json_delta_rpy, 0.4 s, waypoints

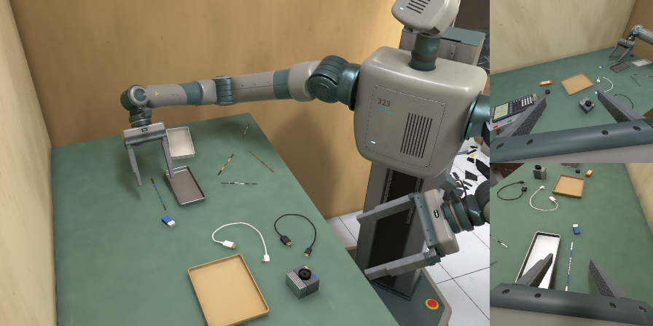R 447 -626 59, 35 54 -77, 84 -54 0, 91. L 547 80 253, 37 -75 -54, -85 -51 12, 128. Camera 1274 265 981, -67 -45 -59, -56 83 -1

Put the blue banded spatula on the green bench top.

{"right": {"position": {"x": -16.6, "y": -24.4, "z": 62.9}, "rotation": {"roll": 0.2, "pitch": -0.2, "yaw": -0.1}, "grip": 1.00}, "left": {"position": {"x": 0.3, "y": 0.1, "z": -0.3}}}
